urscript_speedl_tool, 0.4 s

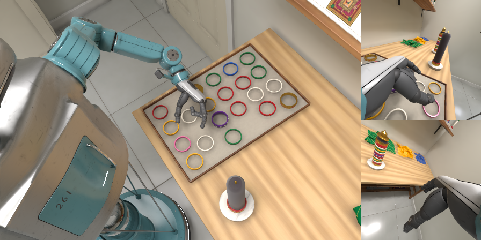R -98 814 -210, 0 100 0, 97 0 -24, 96, tips 15 -12 123, 21 106 124, 4 106 125. L -125 1010 528, -24 60 -76, -95 0 30, 47, tips 15 -4 124, 15 -89 125, 6 -44 74. Base. Camera 1119, -14 87 47, 99 15 0

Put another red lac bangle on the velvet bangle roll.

speedl(in_tool([0.000, 0.000, 0.000, 0.00, 0.00, 0.00]), a=5) # right
rq_move(0) # right
set_thumb([0.000, 0.000, 0.000]) # right
set_index([0.000, 0.000, 0.000]) # right
set_middle([0.000, 0.000, 0.000]) # right
speedl(in_tool([-0.117, 0.190, -0.030, 0.04, 0.00, -0.02]), a=5) # left
rq_move(129) # left
set_thumb([0.000, 0.000, 0.000]) # left
set_index([0.000, 0.000, 0.000]) # left
set_middle([0.000, 0.000, 0.000]) # left
set_base([0.000, 0.000, 0.000])
